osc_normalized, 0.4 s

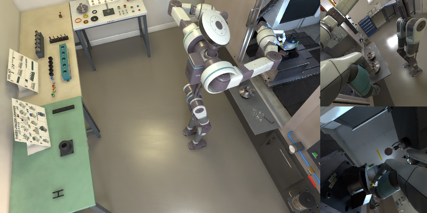R 807 190 286, 31 -53 -79, 92 -4 38, 0, tips 22 48 153, 24 78 154, 9 55 84. L 372 419 214, 5 1 -100, -6 100 1, 19, tips 22 -31 153, 23 -85 155, 9 -55 93. Base. Camera -615 -1071 1805, 11 52 -84, 96 -28 -5

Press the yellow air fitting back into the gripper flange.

[-0.017, 0.005, 0.052, 0.000, 0.000, 0.000, 1.00, 0.004, 0.008, 0.000, -0.003, -0.007, 0.005, 0.000, -0.001, -0.008, 0.000, 0.000, 0.000, 0.000, 0.000, 0.000, 0.68, 0.000, 0.000, 0.000, 0.000, 0.000, 0.000, 0.000, 0.000, 0.000, 0.000, 0.000, 0.000]
